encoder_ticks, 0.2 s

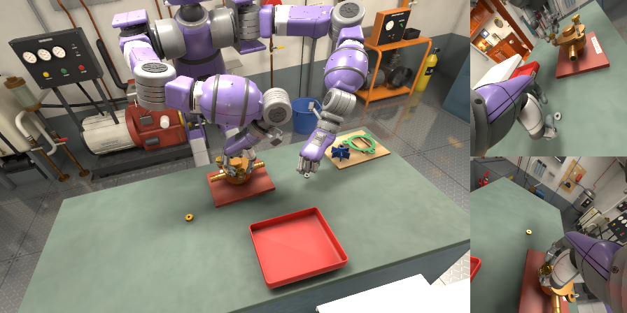R joints 113 -3 -104 69 -85 113 3, 465 6 115, 0 0 -100, -37 -93 0, 29, tips 15 25 124, 23 69 125, 6 69 126, -10 40 66. L joints 115 63 -120 101 110 -28 -41, 473 225 40, 0 0 -100, -50 87 0, 16, tips 17 -25 106, 17 -69 108, 6 -44 74, -10 -40 66. Torso joints 434. Base. Camera 952 -94 607, -74 14 -66, 28 95 -12
3335,2017,868,2834,1078,3335,2087,29,15,25,124,23,69,125,6,69,126,-10,40,66,3358,2770,683,3202,3301,1731,1585,16,17,-25,106,17,-69,108,6,-44,74,-10,-40,66,434,0,0,2048

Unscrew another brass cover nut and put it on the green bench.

3301,2023,919,2722,1174,3341,2309,29,15,25,124,23,69,125,6,69,126,-10,40,66,3358,2770,683,3202,3301,1731,1585,15,18,-25,107,18,-69,107,6,-44,74,-10,-40,66,434,0,0,2048
